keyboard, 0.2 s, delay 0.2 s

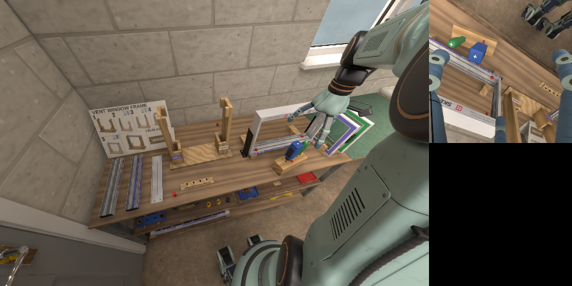R 363 363 391, 0 100 0, -95 0 -31, 142, tips 0 -82 147, 71 41 147, -71 41 147. Base. Camera 1509, 0 75 66, 100 0 0

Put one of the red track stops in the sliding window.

B 4 10 -0.4
